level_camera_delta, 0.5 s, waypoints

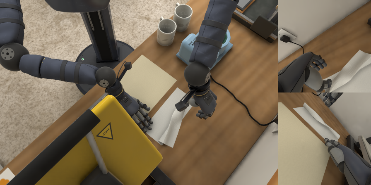R -46 870 244, -7 99 -9, 79 0 -62, 30, tips 56 104 74, 27 144 97, 4 154 101, -18 145 97, -40 123 85. L 196 779 229, -21 97 14, -79 -25 56, 41, tips 15 -19 124, 21 -74 125, 4 -75 126, -12 -75 122, -28 -77 109. Camera 859, -1 93 36, 100 1 0

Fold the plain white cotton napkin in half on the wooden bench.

R499504500500500500499t500500501i500500500m500499502r500500500l500500500 L499500500500500500499t500500500i500500501m500500500r500501500l500500500
